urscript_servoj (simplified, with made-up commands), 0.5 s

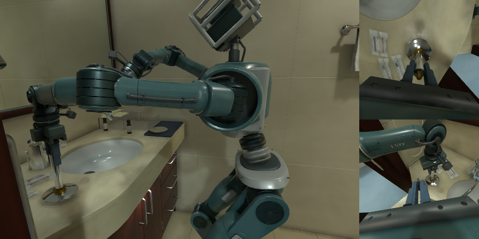R joints 118 8 -98 100 -102 41 51, 441 187 308, 43 67 -61, 84 -54 0, 7. L joints 100 37 -107 66 -78 83 -85, 581 276 127, 0 0 -100, -92 39 0, 23. Torso joints 348. Base. Camera 57 767 406, 21 -94 -25, -98 -22 -2
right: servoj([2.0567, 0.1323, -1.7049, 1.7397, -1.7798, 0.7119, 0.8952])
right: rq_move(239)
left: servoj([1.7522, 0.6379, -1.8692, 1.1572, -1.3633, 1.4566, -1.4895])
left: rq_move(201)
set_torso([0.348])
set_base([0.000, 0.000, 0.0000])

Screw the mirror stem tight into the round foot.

right: servoj([2.0574, 0.1316, -1.7053, 1.7399, -1.7810, 0.7127, 0.8959])
right: rq_move(255)
left: servoj([1.7173, 0.6492, -1.8078, 1.1607, -1.4066, 1.4805, -2.6509])
left: rq_move(255)
